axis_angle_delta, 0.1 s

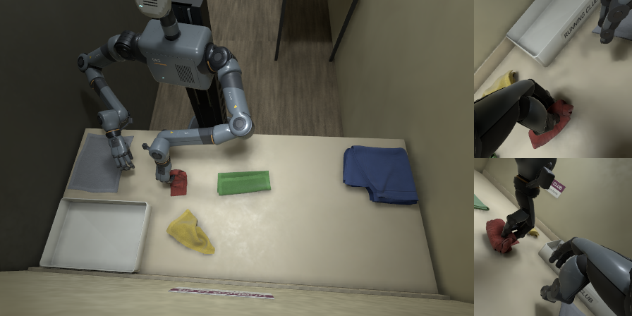R 515 -156 110, 31 21 -93, 80 48 37, 49, tips 16 14 123, 27 80 125, 6 80 125, -16 80 121. L 514 22 62, -35 2 -94, -93 5 35, 3, tips 19 -42 121, 25 -62 125, 6 -61 125, -13 -53 119. Base. Camera 816 482 1196, -37 -12 -92, -23 97 -4

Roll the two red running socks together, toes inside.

right position: 0.0 0.0 0.0; gripper: 5.0; thumb: 0.0 0.0 0.0; index: 0.0 0.0 0.0; middle: 0.0 0.0 0.0; ring: 0.0 0.0 0.0
left position: 0.9 0.2 0.2; rotation: -0.01 0.96 0.27 7.7; gripper: 0.0; thumb: 0.3 -2.8 -1.5; index: -0.2 2.3 -1.0; middle: 0.0 1.3 -0.6; ring: 0.0 0.1 -0.1
base: 0.0 0.0 0.0
